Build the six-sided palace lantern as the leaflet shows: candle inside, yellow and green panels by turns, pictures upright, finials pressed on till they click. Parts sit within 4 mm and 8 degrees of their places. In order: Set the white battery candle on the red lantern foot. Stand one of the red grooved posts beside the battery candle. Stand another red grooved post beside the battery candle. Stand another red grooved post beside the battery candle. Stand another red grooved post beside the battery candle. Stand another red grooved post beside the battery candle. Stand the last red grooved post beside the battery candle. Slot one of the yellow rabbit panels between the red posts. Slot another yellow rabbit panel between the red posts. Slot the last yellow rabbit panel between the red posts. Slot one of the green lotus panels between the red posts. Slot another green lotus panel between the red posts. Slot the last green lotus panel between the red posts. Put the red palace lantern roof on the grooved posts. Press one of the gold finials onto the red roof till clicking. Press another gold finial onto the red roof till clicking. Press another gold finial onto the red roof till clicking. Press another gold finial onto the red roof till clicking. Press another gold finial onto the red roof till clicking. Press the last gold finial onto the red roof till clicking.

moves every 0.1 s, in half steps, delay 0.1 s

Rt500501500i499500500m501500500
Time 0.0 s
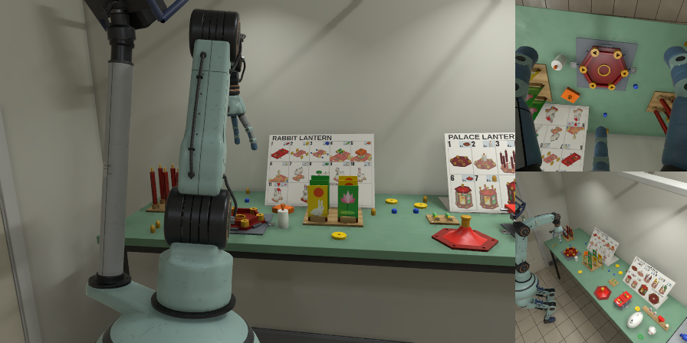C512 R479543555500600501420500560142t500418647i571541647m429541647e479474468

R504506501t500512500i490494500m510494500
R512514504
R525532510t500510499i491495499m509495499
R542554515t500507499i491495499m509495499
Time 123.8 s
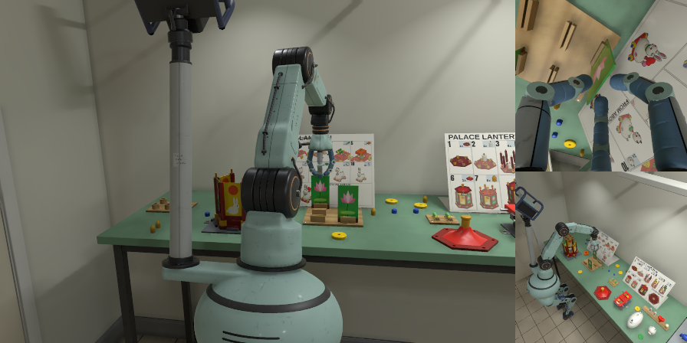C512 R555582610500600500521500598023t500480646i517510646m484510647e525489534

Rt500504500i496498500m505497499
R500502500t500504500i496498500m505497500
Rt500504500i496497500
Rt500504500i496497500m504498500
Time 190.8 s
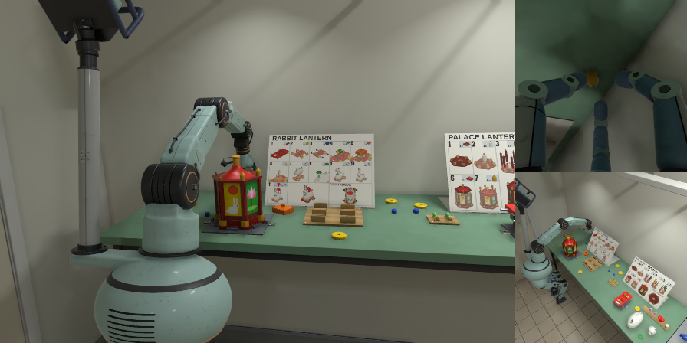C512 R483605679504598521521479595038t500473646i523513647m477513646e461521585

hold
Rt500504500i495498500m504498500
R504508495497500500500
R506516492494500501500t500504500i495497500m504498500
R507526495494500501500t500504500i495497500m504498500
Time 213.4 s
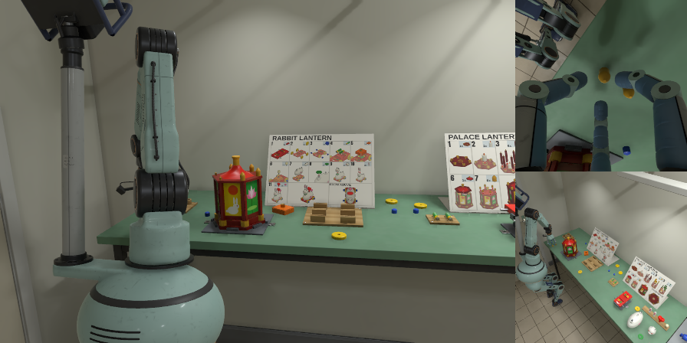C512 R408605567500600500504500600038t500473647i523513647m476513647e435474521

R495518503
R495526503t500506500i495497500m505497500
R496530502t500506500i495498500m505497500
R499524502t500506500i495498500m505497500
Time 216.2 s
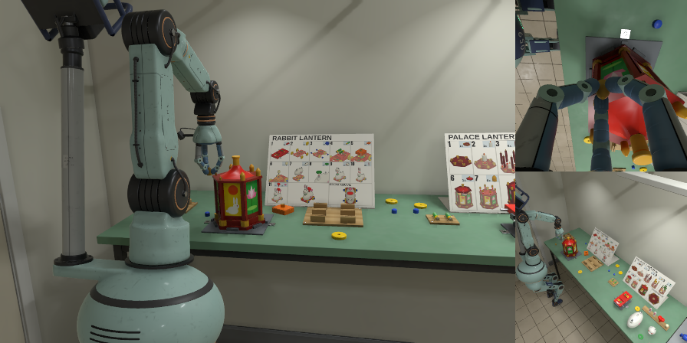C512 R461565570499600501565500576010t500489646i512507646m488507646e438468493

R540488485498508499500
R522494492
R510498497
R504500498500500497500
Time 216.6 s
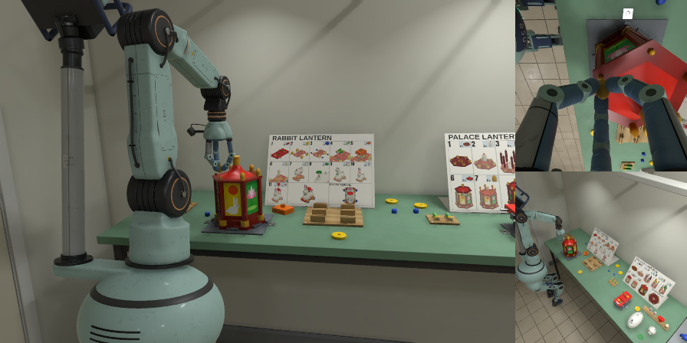C512 R466563568499600501567500574010t500489646i512507646m488507646e437468492

hold
hold
hold
R500502500
R498506499
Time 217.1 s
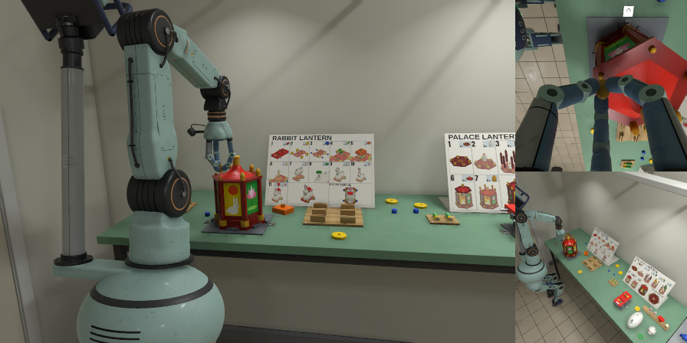C512 R467563567500600501567500574010t500489646i512507646m488507646e437468492

R498508499
R498508499
R500508497
R500510497
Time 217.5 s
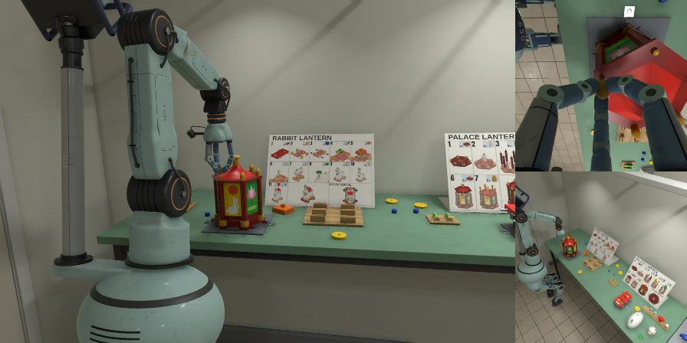C512 R466565567500600501567500574010t500489646i512507646m488507646e437468493

R500510500
R500510500
R500510500
R500508500
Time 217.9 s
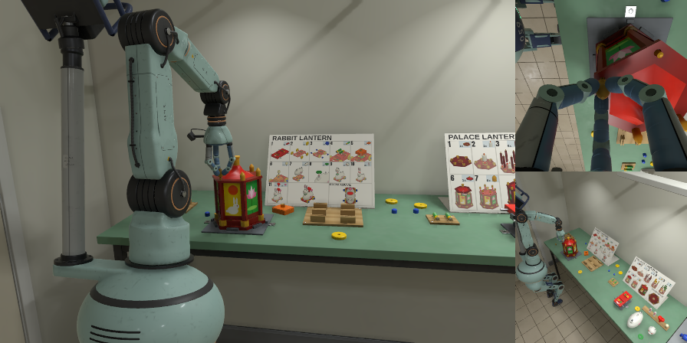C512 R466567567500600501567500574010t500489646i512507646m488507646e437468493

R500508500
R500510500
R500510500
R500510500
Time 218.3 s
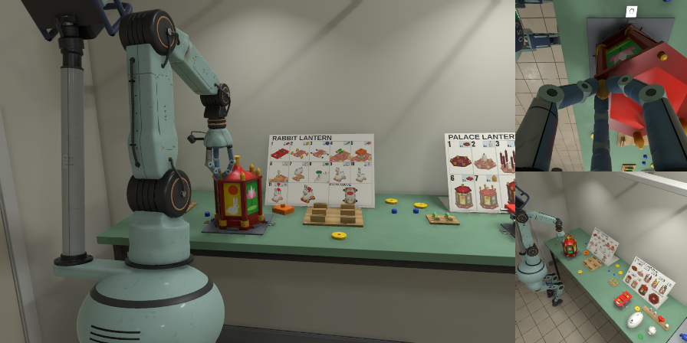C512 R466569567500600501567500574010t500489646i512507646m488507646e438468494

R500510500
R500512500
R500516500
R498520499
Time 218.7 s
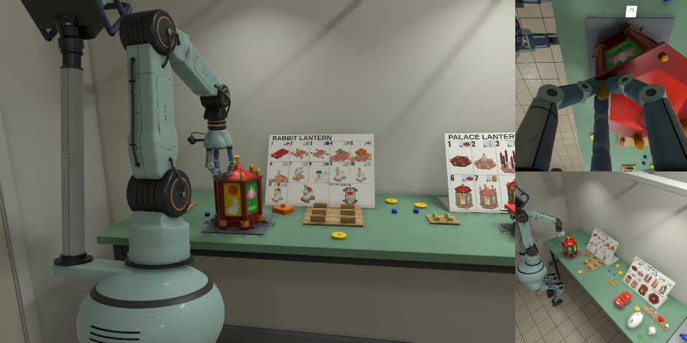C512 R466570567500600501567499574009t500490645i512507645m488507646e438468495

hold
R502500501
hold
hold
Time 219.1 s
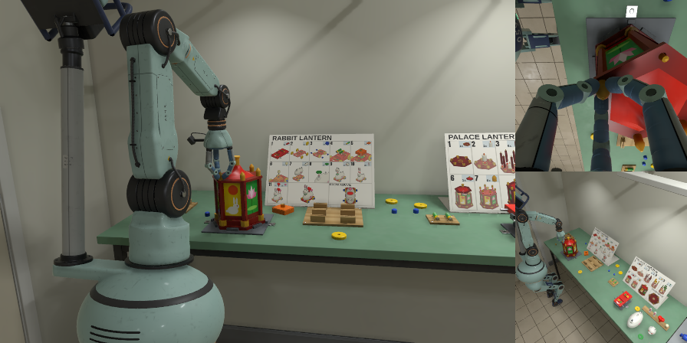C512 R467570567500600501567499574009t500489645i512507646m488507646e438468495

hold
hold
hold
R498502499t500512493i484490490m516490490
Rt500501500i499500500m501500500
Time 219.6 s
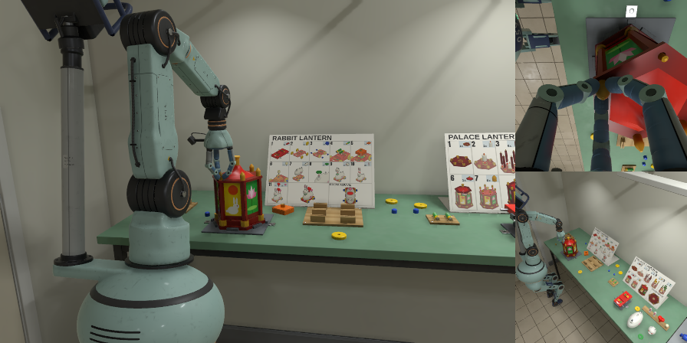C512 R466570567500600501567500574010t500489645i512507646m488507646e438468495

Rt500498500i502501500m499501500
R500502500t500496500i503502500m497502500
Rt500489500i509505500m492505500
R500498500t500486500i511506500m488506500
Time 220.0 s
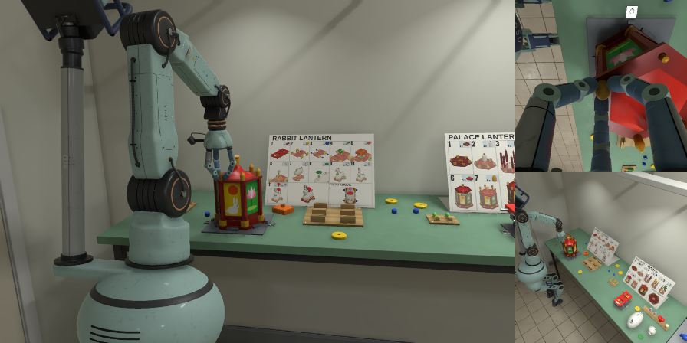C512 R466570567500600501567500574020t500483646i516510646m484510646e438468495

R500488500i507504500m492504500
R497474500t500495500
R486460502t500499501
R469452507
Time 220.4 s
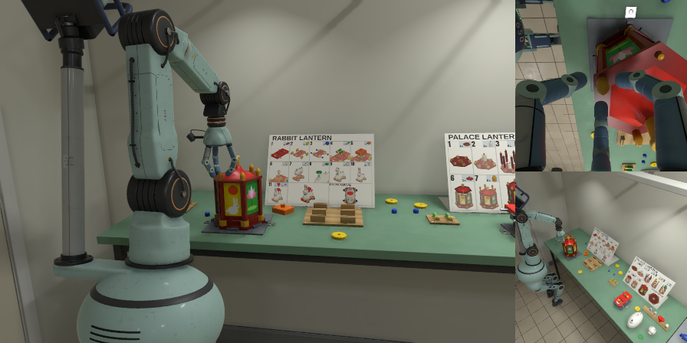C512 R466566567500600501567500574038t500473646i523514646m476514646e437468493

R443474511
R421506517
R415540517
R416562516
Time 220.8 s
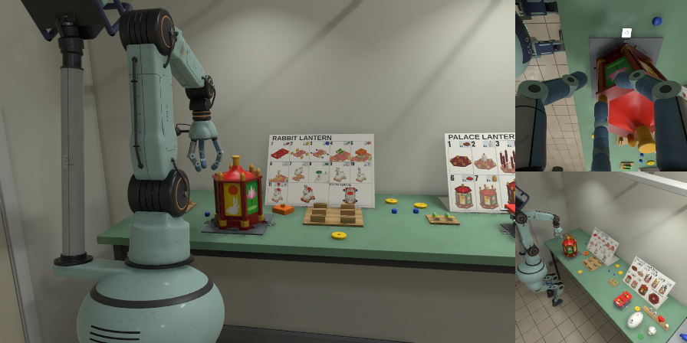C512 R452563570501600501567499574038t500473647i523514646m476514646e439468490

R418572514
R419576515
R422578515
R425578515
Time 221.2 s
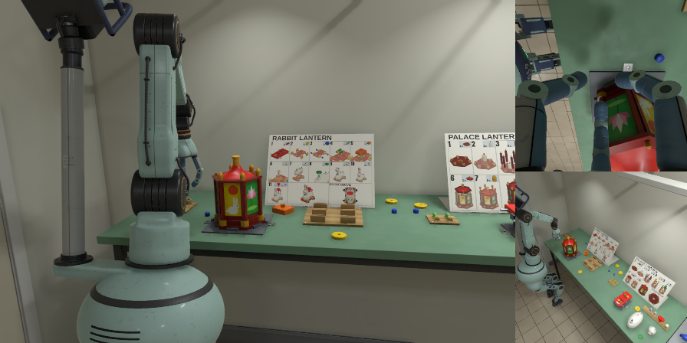C512 R435579573501600500567499574038t500473647i523514646m476514646e442469499

R425576515
R423576514
R429570513
R435566512
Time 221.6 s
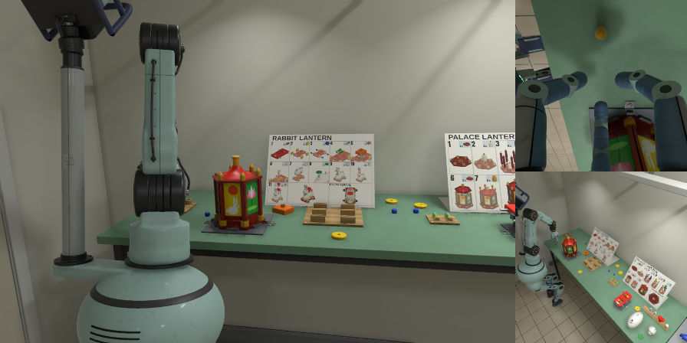C512 R418595577500600500567500574038t500473647i523514646m476514646e439472515

R450552509
R465536506
R480520502
R492510501
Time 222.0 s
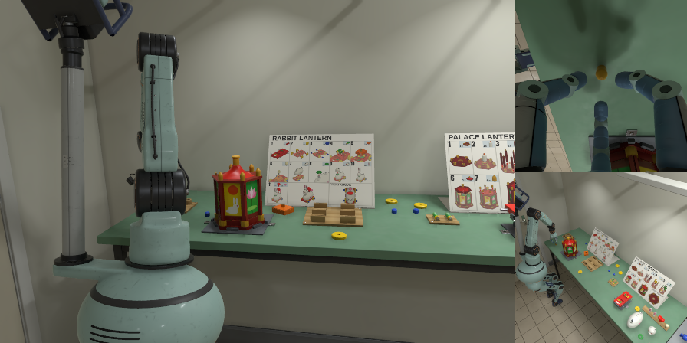C512 R409604579500600500567500574038t500473647i523514646m476514646e434477526

hold
hold
hold
R499508502t500505500i497498501m503498501
R499518502
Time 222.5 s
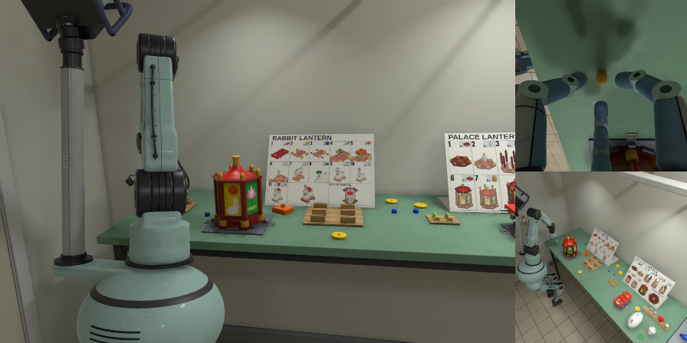C512 R408605579500600501567500574038t500473647i523514646m476514646e433477527

R500526500t500505500i496497500m504498500
R500528500t500505500i495497500m505497500
R500522500t500505500i495497500m505497500
R500514500t500505500i495497500m505497500
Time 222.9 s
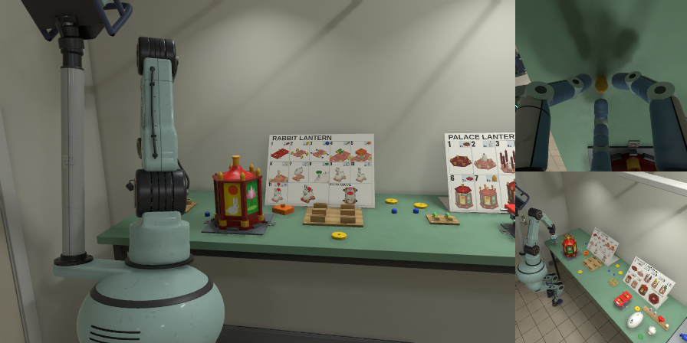C512 R408611579500600500567500574026t500480647i518511647m481511647e431479532

R500508500t500505500i495497500m505497500
Rt500505500i495497500m505497500
Rt500505500i495497500m505497500
Rt500501499i498499499m502499499
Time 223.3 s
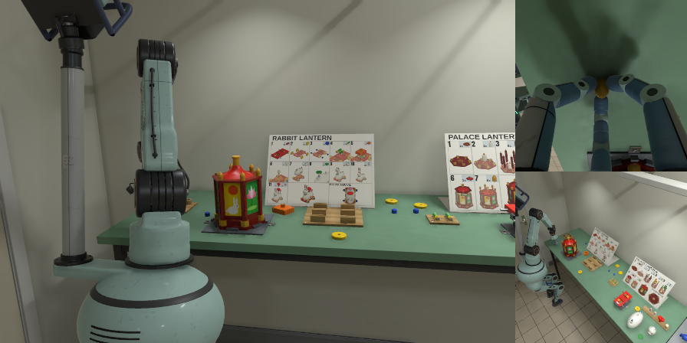C512 R408612579500600501567500574015t500486647i514508647m486508647e431480533

Rt500510494i486492491m514492491
R502498501t500520488i475485481m525485481
R503488500500498500500t500526483i469482474m531482474
R506476499500496500500t500525484i470483475m530483475
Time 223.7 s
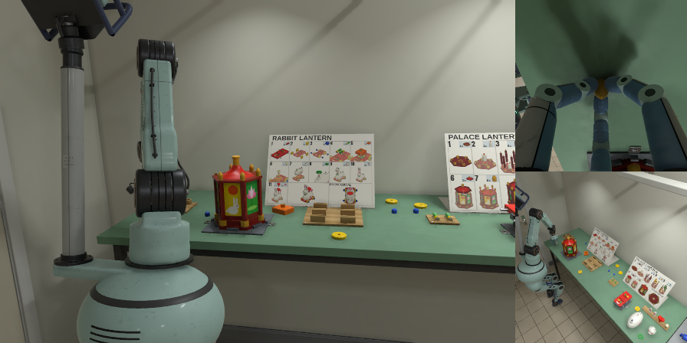C512 R408612579500600501567500574011t500487646i512507646m488507646e431480533

R516456502500488500500t500524485i470483476m530483477
R531438506500478500500
R548436507498472499500
R558440507498466499500
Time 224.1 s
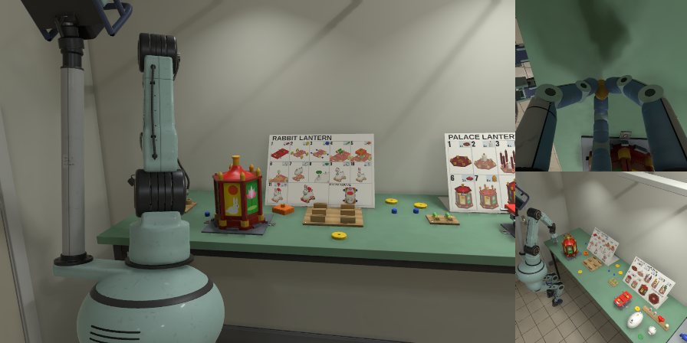C512 R412603580499600501560500580010t500488645i511507646m488507646e435476526

R558448507500466500500
R558452507500464500500
R553456506498464499500
R552454508498464499500
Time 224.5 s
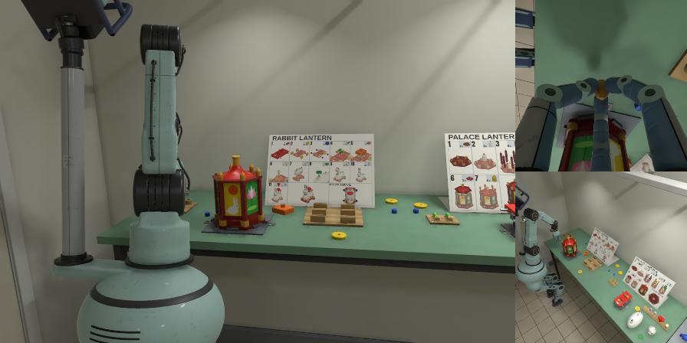C512 R426590581499600500534500594010t500488645i511507646m488507646e440472514

R551458507498466499500
R553458506500464500500
R553456506500464500500
R555454508501466498500
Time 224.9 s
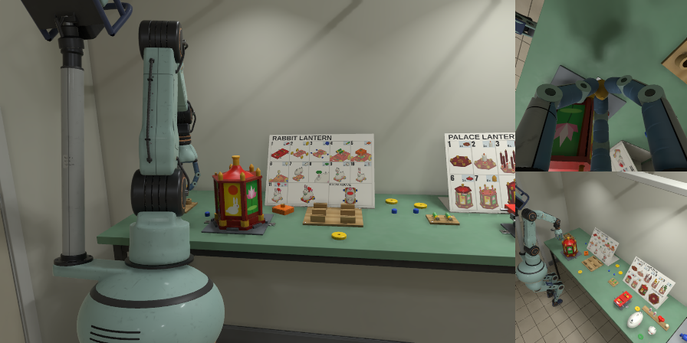C512 R436581582499600500511500599010t500488645i511507646m488507646e441471510

R558452507500466497500
R559452509498466499500
R562452508498468499500
R561458507500474500500
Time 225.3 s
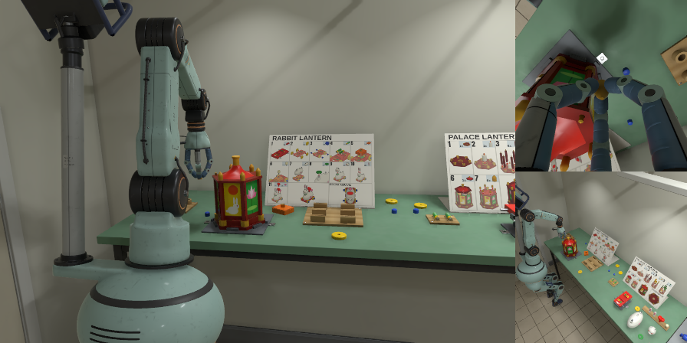C512 R449571584499600500485500599010t500488645i511507646m488507646e442470506

R551468507501480498500
R536480506500488497500
R520490503
R509496502
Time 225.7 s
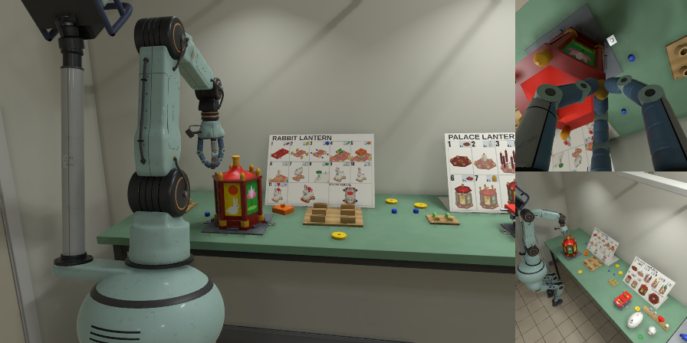C512 R460563585499600500470500595010t500488645i511507646m488507646e442470506

hold
hold
R500500500
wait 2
R500504500
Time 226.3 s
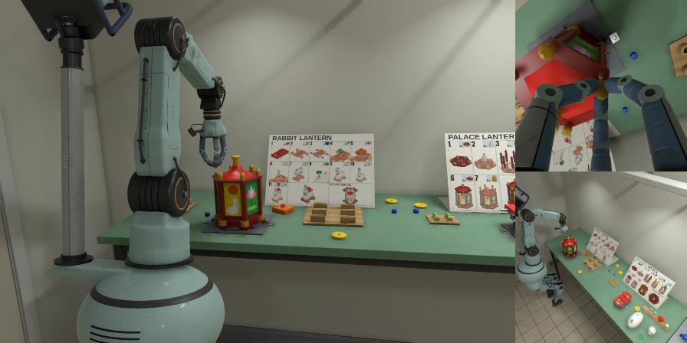C512 R461563585500600500470500595010t500488645i511507646m488507646e442470506

R500508500
R500510500
R501510498
R501510498
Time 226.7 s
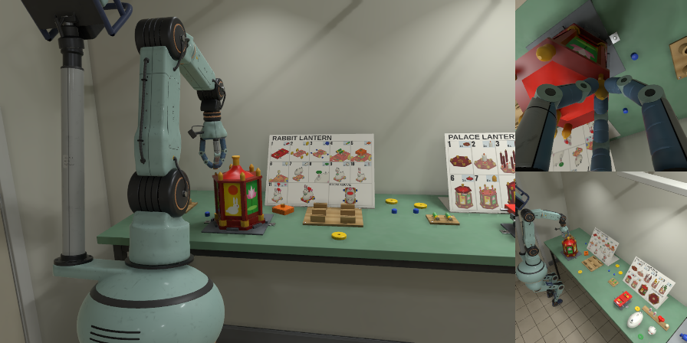C512 R461564585500600500470500595010t500488645i511507646m488507646e442470507

R500510500
R500510500
R500510500
R500508500
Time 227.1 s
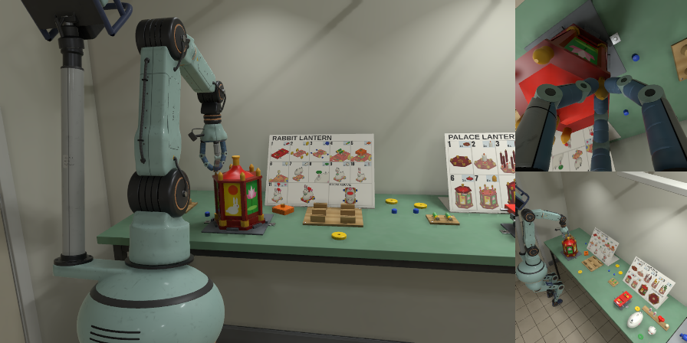C512 R461567585500600500470500595010t500488645i511507646m488507646e442470508

R500508500
R500510500
R500510500i471482476m530483476
R500510500
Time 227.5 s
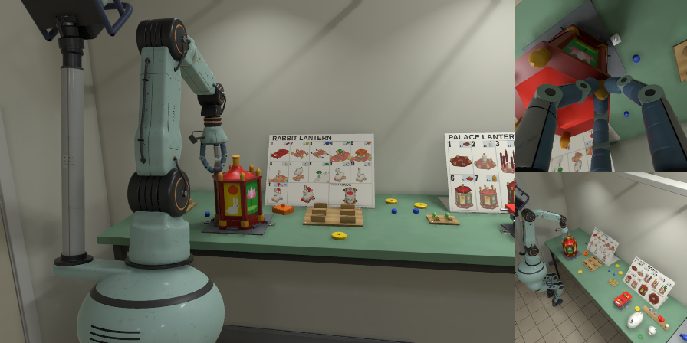C512 R461569585500600500470500595010t500488645i511507646m488507646e443471508

R500510500
R500510500
R500514500
R501518498
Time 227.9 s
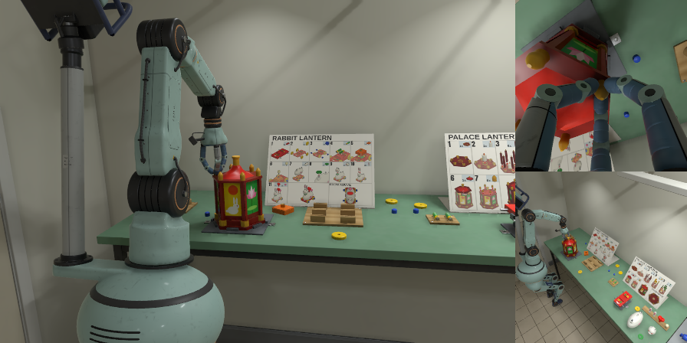C512 R461570585500600500470500595009t500488645i511506645m488507645e443471509

R500520497
R502500501500500500500
R502500501
hold
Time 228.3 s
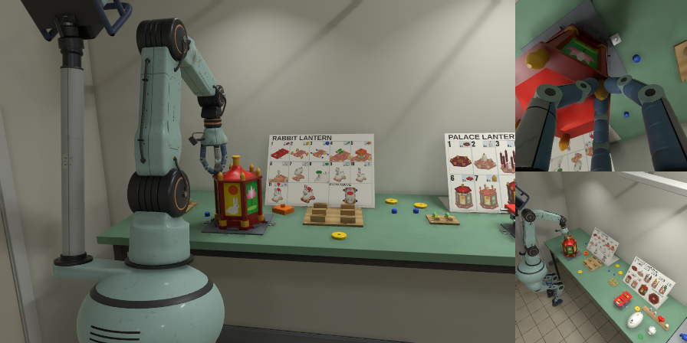C512 R461570585500600501470499595009t500488645i511506645m488507645e443471509

R498502499
hold
hold
R500500500
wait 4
Rt500513493i484491490m516491490
R500502500499500502500t500501500i499500500m501500500
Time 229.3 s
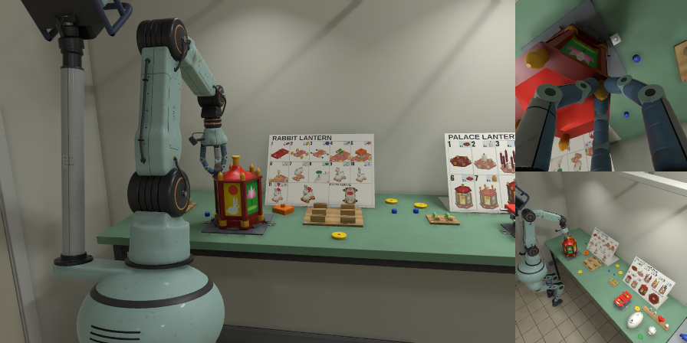C512 R461570585500600501470499595010t500488645i511506645m488507645e443471508

Rt500498500i502501500m498501500
Rt500496500i503501500m497502500
Rt500489500i509505500m491505500
R498500499t500480500i517510500m483509500
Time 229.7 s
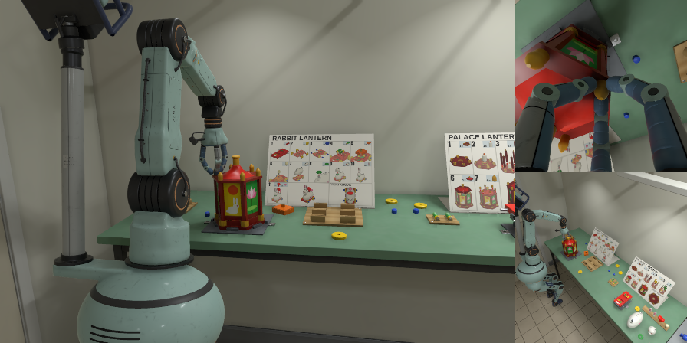C512 R461570585499600500470500595017t500484646i514508646m485509646e443471509

R498488499t500485501i513508501m487507501
R500472500
R494444501
R485420503
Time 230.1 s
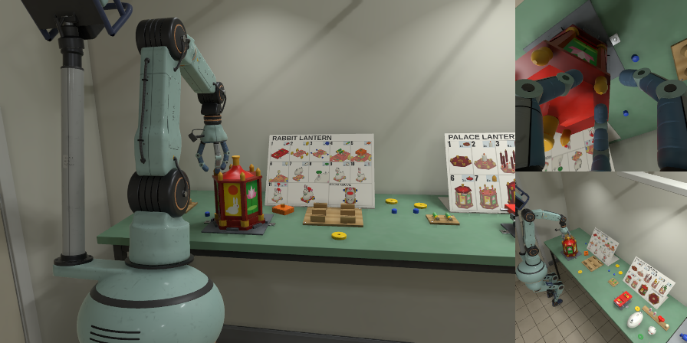C512 R461566585499600500470500595049t500467647i528516647m472516647e442470508

R461414508
R439422513
R429430516
R433438514
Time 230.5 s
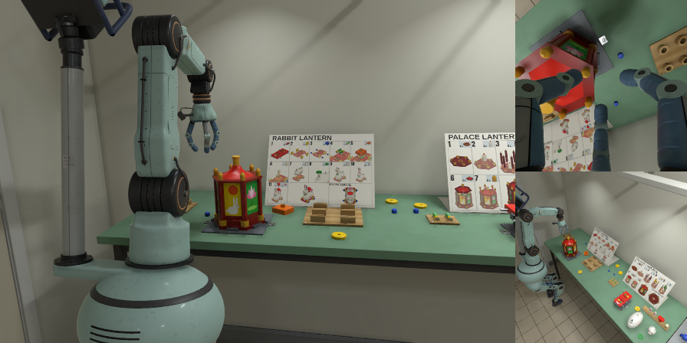C512 R451548587500600500470500595050t500467647i528516647m471516647e441469502

R446452511
R463468509
R478482506
R490492503
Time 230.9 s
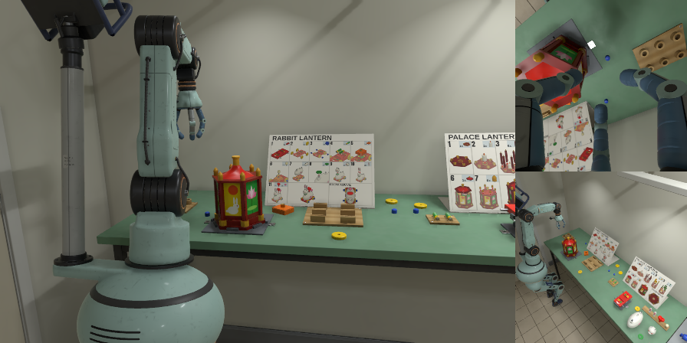C512 R440538589500600500470500595050t500467647i528516647m471516647e442469503

R499498502500500500500
hold
hold
hold
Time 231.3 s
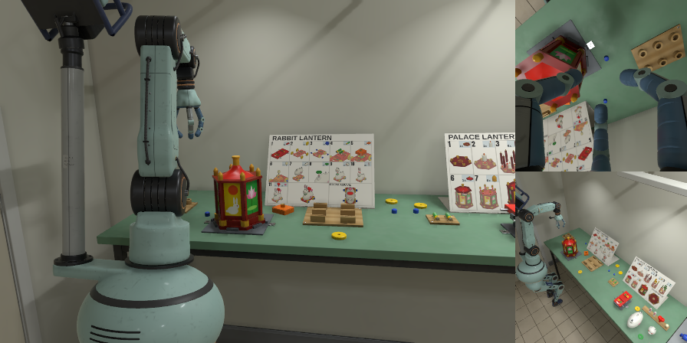C512 R440538589500600500470500595050t500467647i528516647m471516647e442469503

hold
hold
hold
hold
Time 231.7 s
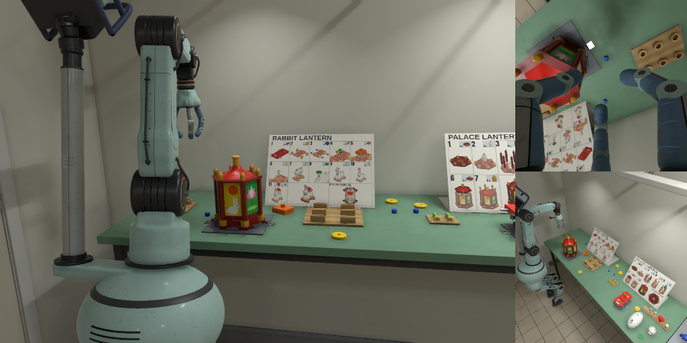C512 R440538589500600500470500595050t500467647i528516647m471516647e442469503

hold
hold
hold
hold
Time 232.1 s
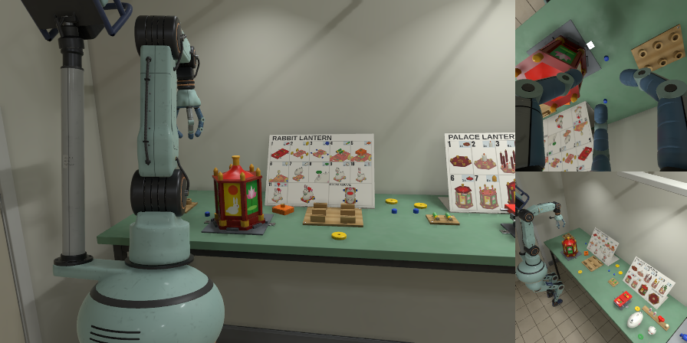C512 R440538589500600500470500595050t500467647i528516647m471516647e442469503

done
